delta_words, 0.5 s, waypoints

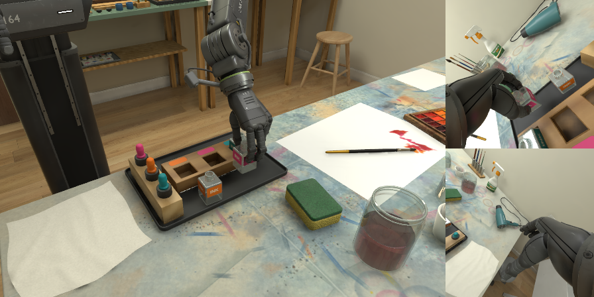R -252 95 352, 0 100 0, 63 0 -77, 81, tips 13 -10 103, 18 89 104, 3 90 105, -11 90 102, -24 88 86. L 42 361 505, 0 100 -1, -51 1 86, 31, tips 13 -18 104, 20 -61 105, 5 -61 105, -8 -33 51, -18 -33 46. Base. Camera 442, 0 57 82, 100 1 0

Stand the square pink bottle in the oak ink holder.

R up 1 tipaway 0 L left 59 up 12 away 31 ccw 2 close 15t501483496i499509498m500509497r500499497l500499498
